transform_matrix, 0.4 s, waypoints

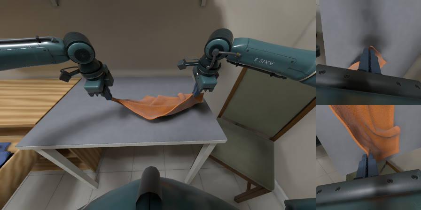R 497 -186 330, 29 -1 -96, 96 -1 29, 3. L 496 182 324, 28 0 -96, 96 -1 28, 3. Base. Head -3 41. Camera 113 -4 605, 75 -4 -66, -5 -100 0
right matrix: 0.007 0.958 0.287 0.497 1.000 -0.006 -0.006 -0.186 -0.004 0.287 -0.958 0.330; gripper: 0.003
left matrix: 0.014 0.960 0.280 0.496 1.000 -0.013 -0.004 0.182 0.000 0.280 -0.960 0.324; gripper: 0.003
base: 0.000 0.000 0.000
head: -0.052 0.722

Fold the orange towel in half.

right matrix: 0.007 0.964 0.266 0.501 1.000 -0.006 -0.005 -0.177 -0.003 0.266 -0.964 0.368; gripper: 0.002
left matrix: 0.006 0.965 0.262 0.502 1.000 -0.006 -0.003 0.200 -0.002 0.262 -0.965 0.362; gripper: 0.002
